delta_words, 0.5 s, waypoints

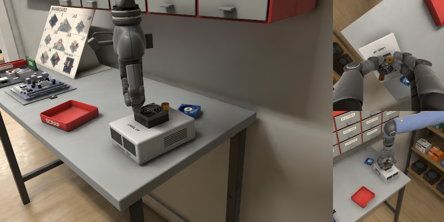R -86 265 617, 0 100 1, -19 -1 98, 23, tips 0 -24 176, 15 22 178, -15 22 178. Base. Camera 1140, -2 43 90, 100 5 0

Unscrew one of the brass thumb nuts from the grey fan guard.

R left 2 cw 29 open 1t500500500i500501500m500500500 B500500500
